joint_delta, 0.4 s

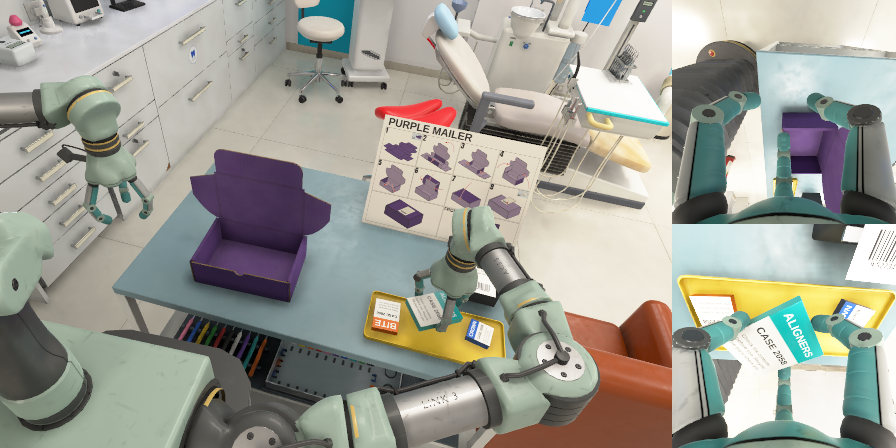R joints 115 70 -116 94 -116 106 -72, 453 -476 77, 0 0 -100, -49 -87 0, 78, tips 0 -51 147, 37 21 146, -41 24 146. L joints 125 42 -109 107 -98 106 56, 450 210 197, 0 0 -100, 87 49 0, 60, tips 0 38 147, 33 -19 147, -33 -19 147. Torso joints 330. Base. Camera -115 -286 809, 72 7 -69, 18 -98 9

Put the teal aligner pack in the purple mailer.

R529416535558526546475485t500508500i492499499m512488498 L500500500499500500500501t500500500i500499500m499500500 B500500500
